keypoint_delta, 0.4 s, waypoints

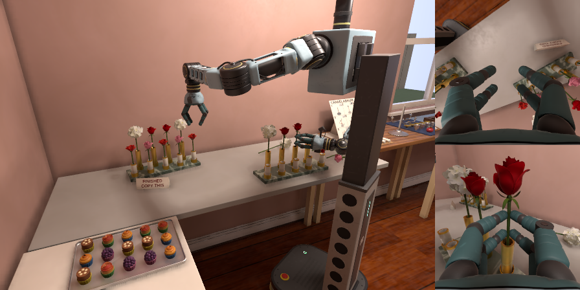R 416 471 1298, -87 -1 49, 49 -4 87, 1, tips 19 -7 131, 19 11 131, -19 10 131, -19 -8 131. L -107 307 1117, 0 100 0, -99 0 13, 35, tips 18 25 131, 19 -26 131, -19 -26 131, -19 26 131. Base. Camera 1442, -1 35 94, 100 3 0

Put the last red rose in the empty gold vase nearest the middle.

R500509500502501503497501496t500505498i500491497m500491496r500506497 L500500500496500501505500500t500501500i500500500m500500500r500500500 B500500500
